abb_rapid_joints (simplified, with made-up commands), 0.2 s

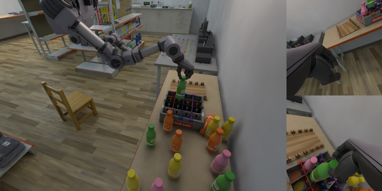R joints 33 -6 78 1 -75 -9, 656 -201 1053, 0 1 -100, 98 20 0, 21, tips 14 28 124, 22 64 125, 5 65 126, -12 43 56, -28 39 51. L joints -42 12 135 10 -52 8, 267 276 965, 5 -11 -99, -100 3 -5, 20, tips 15 -29 124, 22 -64 125, 5 -65 125, -11 -41 66, -27 -38 60. Torso joints 618. Base. Camera 417 -938 1496, -1 78 -62, 100 0 -2
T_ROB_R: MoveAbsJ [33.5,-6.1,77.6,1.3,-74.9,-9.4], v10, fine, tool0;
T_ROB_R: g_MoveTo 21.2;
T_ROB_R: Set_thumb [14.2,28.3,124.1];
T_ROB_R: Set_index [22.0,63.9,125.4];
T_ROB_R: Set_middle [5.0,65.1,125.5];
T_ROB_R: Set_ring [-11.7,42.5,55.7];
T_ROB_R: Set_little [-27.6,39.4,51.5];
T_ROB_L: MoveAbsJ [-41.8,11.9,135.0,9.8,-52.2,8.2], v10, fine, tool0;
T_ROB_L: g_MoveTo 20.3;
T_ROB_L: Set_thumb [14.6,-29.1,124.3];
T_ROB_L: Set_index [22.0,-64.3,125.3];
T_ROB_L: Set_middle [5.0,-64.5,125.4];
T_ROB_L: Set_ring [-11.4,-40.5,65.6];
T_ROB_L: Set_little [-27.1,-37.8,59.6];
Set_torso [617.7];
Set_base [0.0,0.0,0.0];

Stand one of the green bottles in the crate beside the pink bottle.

T_ROB_R: MoveAbsJ [32.3,-5.5,72.6,2.4,-68.7,-9.8], v200, fine, tool0;
T_ROB_R: g_MoveTo 6.7;
T_ROB_R: Set_thumb [18.4,59.2,112.0];
T_ROB_R: Set_index [21.0,48.3,120.2];
T_ROB_R: Set_middle [5.0,48.4,118.3];
T_ROB_R: Set_ring [-11.6,42.4,55.9];
T_ROB_R: Set_little [-27.1,38.6,52.0];
T_ROB_L: g_MoveTo 20.8;
T_ROB_L: Set_thumb [14.7,-29.1,124.3];
T_ROB_L: Set_index [21.9,-65.0,125.1];
T_ROB_L: Set_middle [5.0,-65.0,125.4];
T_ROB_L: Set_ring [-11.4,-40.5,65.7];
T_ROB_L: Set_little [-27.3,-37.7,59.7];
